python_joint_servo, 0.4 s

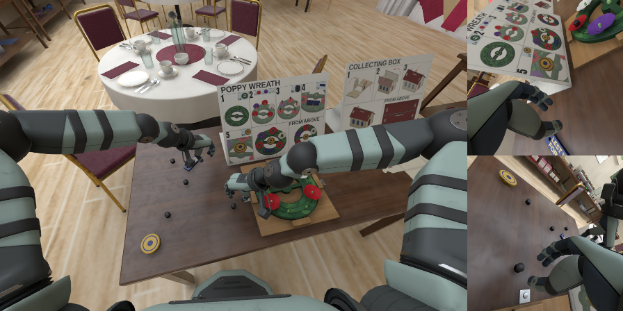R joints 113 35 61 130 34 12 -64, 384 -28 71, -1 -1 -100, 46 89 -1, 27, tips 12 19 105, 20 59 105, 5 59 105, -8 34 56. L joints 119 28 45 101 20 -3 -62, 543 78 79, 1 -1 -100, -68 73 -1, 27, tips 13 -20 105, 20 -59 105, 5 -59 105, -8 -34 55. Torso joints 678. Base. Camera 130 -4 604, 62 -3 -79, -5 -100 0
right.servo_j([1.965, 0.615, 1.066, 2.265, 0.593, 0.217, -1.120])
right.gripper.move(0.027)
right.move_thumb(0.012, 0.019, 0.105)
right.move_index(0.020, 0.059, 0.105)
right.move_middle(0.005, 0.059, 0.105)
right.move_ring(-0.008, 0.034, 0.056)
left.servo_j([2.069, 0.491, 0.778, 1.757, 0.358, -0.044, -1.084])
left.gripper.move(0.027)
left.move_thumb(0.013, -0.020, 0.105)
left.move_index(0.020, -0.059, 0.105)
left.move_middle(0.005, -0.059, 0.105)
left.move_ring(-0.008, -0.034, 0.055)
torso.move(0.678)
base.move(0.000, 0.000, 0.000)

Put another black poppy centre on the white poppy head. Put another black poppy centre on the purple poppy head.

right.servo_j([1.885, 0.299, 1.144, 2.063, 0.552, 0.153, -1.155])
right.move_thumb(0.013, 0.019, 0.105)
right.move_index(0.020, 0.058, 0.105)
right.move_middle(0.005, 0.058, 0.105)
left.servo_j([2.054, 0.671, 0.658, 1.653, 0.279, -0.198, -1.304])
left.move_ring(-0.008, -0.034, 0.054)
